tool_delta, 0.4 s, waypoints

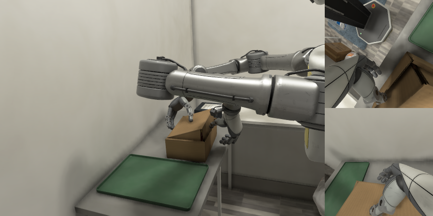R 34 456 1058, 3 64 -77, -86 41 31, 79, tips 11 4 134, 25 98 136, 6 98 135, -12 100 131. L 180 493 1001, -44 56 71, -60 -77 23, 55, tips 13 -15 135, 25 -86 135, 7 -85 135, -11 -86 131. Base. Camera 565, -3 34 94, 100 9 0

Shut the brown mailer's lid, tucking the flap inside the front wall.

R495501504493500493503t499496500i500500500m500499500r500500500 L527525447509492516501t500499500m500499500r500500500 B500500500
